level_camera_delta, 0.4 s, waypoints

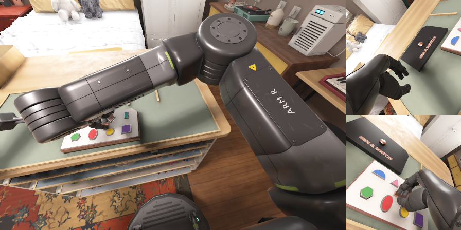R -220 363 232, -2 100 4, -19 -4 98, 5, tips 15 37 124, 24 56 126, 6 57 125, -10 43 56, -22 42 51. L -510 271 208, 0 100 1, -22 1 -98, 19, tips 15 -30 124, 23 -64 126, 6 -64 125, -10 -40 66, -22 -40 59. Base. Camera 414, 3 80 60, 100 -4 0

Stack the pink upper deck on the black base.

R500501500500500500504t500499500i499503500m500502500r500500500l501499500 L531500534502530501516t500508500i500492500m500492500r500500500l500500499 B500499500
